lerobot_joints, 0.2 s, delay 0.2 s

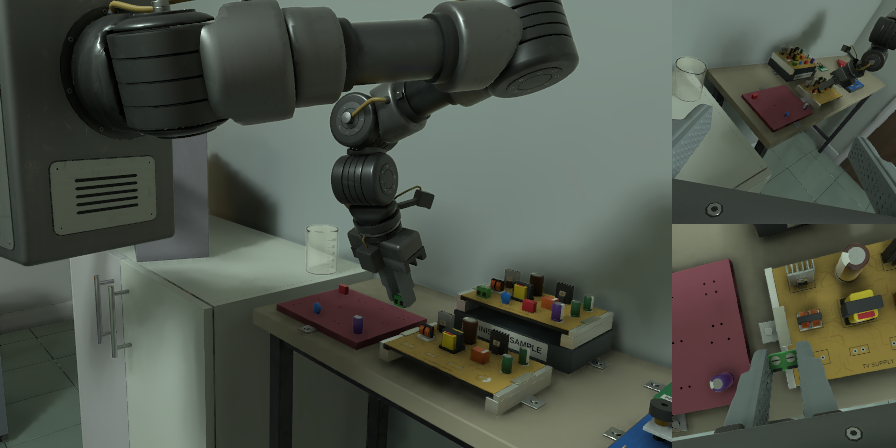R joints 103 40 -123 135 -72 -35 16, 461 -301 102, 43 -9 -90, -22 -97 -1, 21. L joints -8 65 40 135 -56 30 -87, 386 311 333, 42 -87 -28, -86 -47 17, 110. Torso joints 806. Base. Camera -278 -702 387, 79 57 -21, 59 -81 3
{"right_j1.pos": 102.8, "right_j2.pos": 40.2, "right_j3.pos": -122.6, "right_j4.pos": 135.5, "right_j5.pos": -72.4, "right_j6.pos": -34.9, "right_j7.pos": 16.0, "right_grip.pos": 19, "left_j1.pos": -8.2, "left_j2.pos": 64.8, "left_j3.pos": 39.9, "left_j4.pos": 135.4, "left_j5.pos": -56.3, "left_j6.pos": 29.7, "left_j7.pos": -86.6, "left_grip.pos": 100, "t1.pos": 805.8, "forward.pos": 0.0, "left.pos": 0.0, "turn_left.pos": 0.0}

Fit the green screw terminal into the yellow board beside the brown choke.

{"right_j1.pos": 95.7, "right_j2.pos": 45.6, "right_j3.pos": -123.6, "right_j4.pos": 133.8, "right_j5.pos": -68.7, "right_j6.pos": -42.4, "right_j7.pos": 8.2, "right_grip.pos": 15, "left_j1.pos": -8.3, "left_j2.pos": 64.7, "left_j3.pos": 40.1, "left_j4.pos": 135.4, "left_j5.pos": -56.4, "left_j6.pos": 29.8, "left_j7.pos": -86.7, "left_grip.pos": 100, "t1.pos": 805.9, "forward.pos": 0.0, "left.pos": 0.0, "turn_left.pos": 0.0}
